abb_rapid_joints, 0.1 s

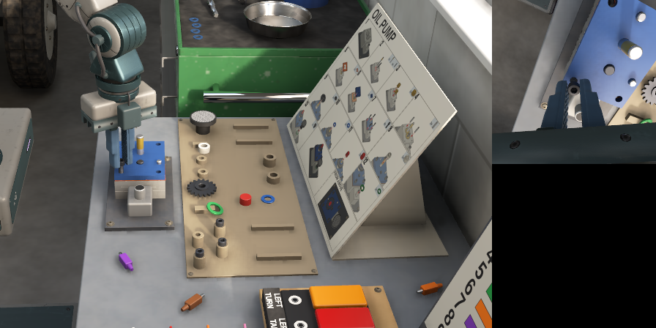R joints 13 6 -21 121 3 54 -155, 379 -208 80, 0 0 -100, 88 48 0, 12. Torso joints 421. Base. Camera 431 -1311 766, 12 84 -53, 99 -11 5
MoveAbsJ [13.5,6.4,-21.0,120.6,2.8,53.5,-154.8], vmax, fine, tool0;
g_MoveTo 12.1;
Set_torso [421.2];
Set_base [0.0,0.0,0.0];

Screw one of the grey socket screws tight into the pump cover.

MoveAbsJ [13.6,6.9,-20.9,121.0,3.0,52.6,-155.0], vmax, fine, tool0;
g_MoveTo 0.0;
